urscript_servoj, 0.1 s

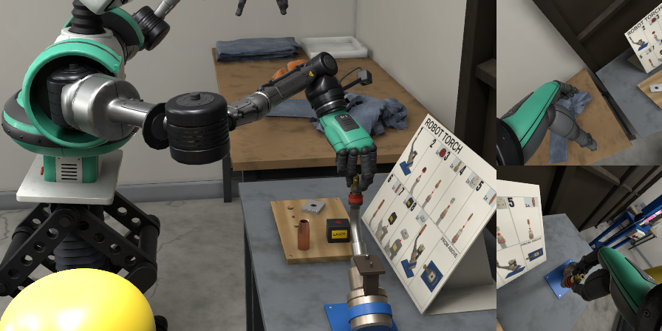R joints 96 50 -87 102 55 -107 111, 538 -273 254, 3 1 -100, 43 -90 1, 10, tips 13 32 124, 23 57 125, 6 58 126, -10 43 56, -22 42 51. L joints 66 74 -13 107 79 -105 20, 433 401 463, 0 0 -100, -100 0 0, 96, tips 15 12 123, 21 -106 124, 4 -106 125, -13 -107 122, -28 -104 102. Torso joints 268. Base. Camera 243 -1446 777, 7 92 -38, 100 -9 -2
servoj([1.6734, 0.8738, -1.5183, 1.7789, 0.9661, -1.8638, 1.9321]) # right
rq_move(227) # right
set_thumb([0.013, 0.032, 0.124]) # right
set_index([0.023, 0.057, 0.125]) # right
set_middle([0.006, 0.058, 0.126]) # right
set_ring([-0.010, 0.043, 0.056]) # right
set_little([-0.022, 0.042, 0.051]) # right
servoj([1.1537, 1.2885, -0.2247, 1.8629, 1.3749, -1.8280, 0.3565]) # left
rq_move(0) # left
set_thumb([0.015, 0.012, 0.123]) # left
set_index([0.021, -0.106, 0.124]) # left
set_middle([0.004, -0.106, 0.125]) # left
set_ring([-0.013, -0.107, 0.122]) # left
set_little([-0.028, -0.104, 0.102]) # left
set_torso([0.268])
set_base([0.000, 0.000, 0.0000])

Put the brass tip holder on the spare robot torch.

servoj([1.8030, 0.6647, -1.7088, 1.4797, 1.2279, -2.0256, 2.3817]) # right
rq_move(255) # right
set_thumb([0.016, 0.045, 0.120]) # right
set_index([0.022, 0.050, 0.123]) # right
set_middle([0.006, 0.052, 0.123]) # right
set_little([-0.021, 0.041, 0.051]) # right
servoj([1.1544, 1.2846, -0.2279, 1.8581, 1.3712, -1.8271, 0.3540]) # left
